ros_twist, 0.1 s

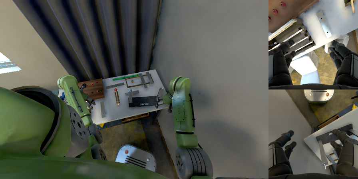R 442 -93 233, 0 0 -100, 0 100 0, 104, tips 18 -60 147, 18 60 146, -18 60 146, -18 -60 146. L 315 463 183, 0 0 -100, 0 -100 0, 103, tips 18 59 147, 18 -60 147, -18 -60 147, -18 60 147. Base. Camera 97 22 898, 52 17 -84, 31 -95 0

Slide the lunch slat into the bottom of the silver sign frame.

right_twist: {linear: {x: 0.004, y: 0.002, z: -0.002}, angular: {x: 0.00, y: 0.00, z: 0.00}}
right_gripper: {position: 0.104}
right_thumb: {thumb_x: 0.000, thumb_y: 0.000, thumb_z: 0.000}
right_index: {index_x: 0.000, index_y: 0.000, index_z: 0.000}
right_middle: {middle_x: 0.000, middle_y: 0.000, middle_z: 0.000}
right_ring: {ring_x: 0.000, ring_y: 0.000, ring_z: 0.000}
left_twist: {linear: {x: 0.031, y: 0.101, z: -0.019}, angular: {x: 0.09, y: -0.01, z: -0.44}}
left_gripper: {position: 0.081}
left_thumb: {thumb_x: 0.000, thumb_y: -0.032, thumb_z: 0.000}
left_index: {index_x: 0.000, index_y: 0.038, index_z: 0.000}
left_middle: {middle_x: 0.000, middle_y: 0.038, middle_z: 0.000}
left_ring: {ring_x: 0.000, ring_y: -0.037, ring_z: 0.000}
cmd_vel: {linear: {x: -0.004, y: -0.001}, angular: {z: 0.00}}
